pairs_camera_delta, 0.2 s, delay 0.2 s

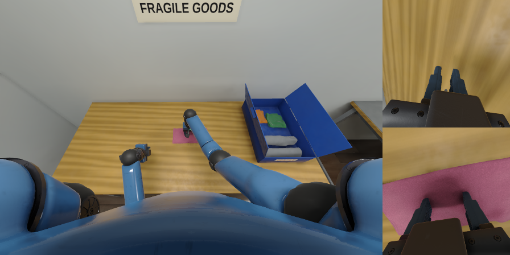R -7 46 934, 0 53 85, 100 0 0, 60. L -269 140 786, 0 3 100, 0 100 -3, 20. Base. Head 0 58. Camera 830, 0 -53 -85

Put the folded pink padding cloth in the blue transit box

R: position x=+0 y=+3 z=+2 rotation rx=+0.1 ry=+0.0 rz=+0.0 grip=-10 | L: position x=+0 y=+0 z=+0
